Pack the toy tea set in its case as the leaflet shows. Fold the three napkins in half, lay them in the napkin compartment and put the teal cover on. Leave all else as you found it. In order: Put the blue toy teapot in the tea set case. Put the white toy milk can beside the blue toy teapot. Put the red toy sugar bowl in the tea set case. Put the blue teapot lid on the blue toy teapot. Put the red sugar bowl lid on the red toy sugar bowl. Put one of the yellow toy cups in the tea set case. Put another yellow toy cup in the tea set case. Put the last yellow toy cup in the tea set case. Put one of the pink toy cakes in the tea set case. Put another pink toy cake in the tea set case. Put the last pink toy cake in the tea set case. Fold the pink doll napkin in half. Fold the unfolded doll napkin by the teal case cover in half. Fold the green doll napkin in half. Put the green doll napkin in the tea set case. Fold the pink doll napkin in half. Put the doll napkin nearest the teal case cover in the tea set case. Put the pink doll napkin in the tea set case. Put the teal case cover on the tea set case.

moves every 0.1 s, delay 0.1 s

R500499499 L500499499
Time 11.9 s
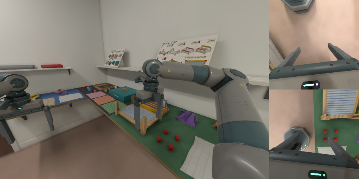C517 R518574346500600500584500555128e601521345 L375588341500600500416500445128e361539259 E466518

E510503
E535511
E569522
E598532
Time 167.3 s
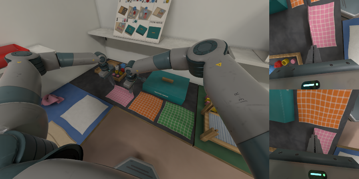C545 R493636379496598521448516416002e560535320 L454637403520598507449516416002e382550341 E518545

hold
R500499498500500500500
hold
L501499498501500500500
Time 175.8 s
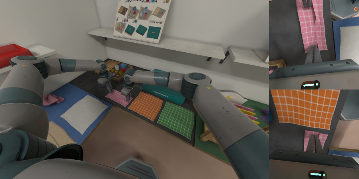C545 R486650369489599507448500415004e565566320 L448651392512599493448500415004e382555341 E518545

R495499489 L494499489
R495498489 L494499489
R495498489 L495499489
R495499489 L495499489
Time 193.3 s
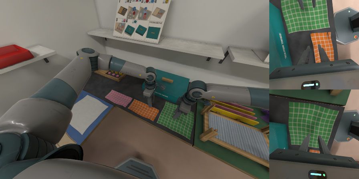C545 R573643329493600504449499414036e643555277 L535643352515598490448499415036e443555361 E518545

R555499514499501497500 L556499514500500498500
R555502514e510498484 L555502513500500498500
R551506513499500498500 L552507512
R542511511 L542511511
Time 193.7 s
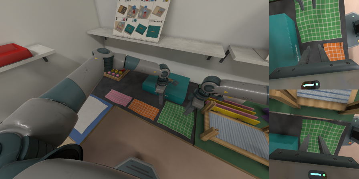C545 R593642334495600502448500415036e648552269 L556642357516598489448499415036e462555359 E518545

R530512508 L530513508
R516509504 L515510505
R505504501 L505504502
hold
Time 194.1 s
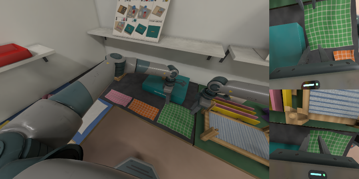C545 R605646337496600501448499414036e650553266 L568646360516598489448499415036e474560356 E518545

hold
L499499499500500499500
hold
hold
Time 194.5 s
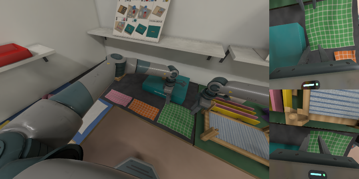C545 R606646337496600502448500414036e650554266 L569646360517598489448500414036e475560356 E518545

R498498500
R497498501
hold
hold
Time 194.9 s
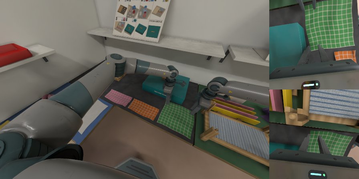C545 R606646338496600502448500414036e650553266 L569646360518598489448500414036e474560356 E518545

hold
R499500499 L499501499
R500502499 L499503499
R500506499500500499500 L499505499
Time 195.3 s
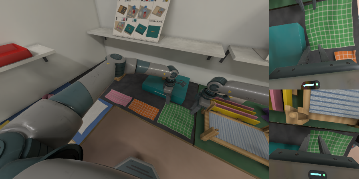C545 R605646338496600502448500414036e650554267 L569647360518598489448500414036e474560356 E518545

R500508499 L498507499
R500509498 L498508499
R500509498 L498508499
R500508498 L499507500
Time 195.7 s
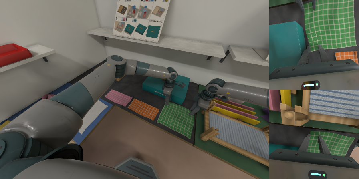C545 R606650337497600502448500414036e649555267 L568650360517598489448500414036e475562355 E518545

R500505499 L499505499
R500502499
hold
hold
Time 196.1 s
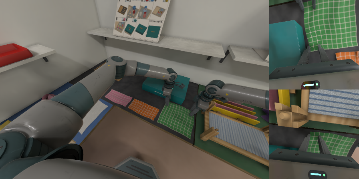C545 R606651338497600502448500414036e650556267 L569651360518598489448500415036e475563356 E518545

R499502498500500499495 L499502499500500500495
R498502498500500499490 L498502498500500500490
R498502497 L498502497
R498502497500500500496 L497502496500500500496
R497502496
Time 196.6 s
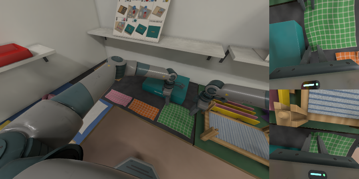C545 R606651337498600502448501414026e649556267 L569651360518598490448500414026e475563356 E518545

R498502496500500500496 L497502496500500500496
R497502495 L497502495
R497502495500500500495 L497502496499499500495
R497502495 L496502495
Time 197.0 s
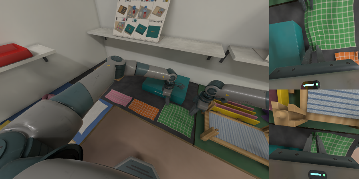C545 R605651337498600502449501414018e650556267 L568651359518598490448501415017e474563356 E518545

R497502495500500501497 L497502496499500500497
L496502495500500500500
R497502495499500500497 L496502495500500500497
R497502494499500500500 L496502495
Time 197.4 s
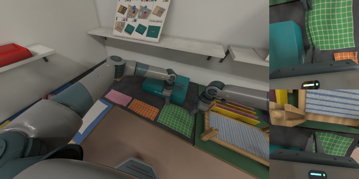C545 R605651336498600503449501414009e650556266 L568651358518598490448501414009e473563356 E518545

R497502495499500500495 L496502496
R497502494 L496502496
L496502495
R497502495
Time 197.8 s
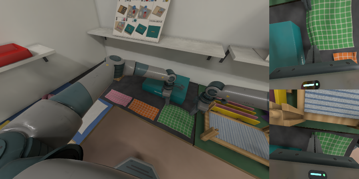C545 R604651335498600502449501414002e650556266 L567651357518598490449501414003e473562356 E518545

hold
hold
hold
R497498496 L497498496
R496494494 L496494495
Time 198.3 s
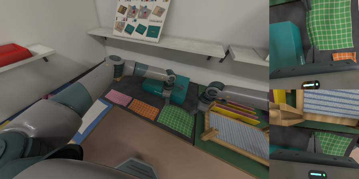C545 R604651334498600502449501414002e650556266 L567651357518598490449501414003e472562356 E518545

R495487492 L494488492500500500495
R494482491 L494482491500500500500
R492481488 L492481488
R492482486 L491482487
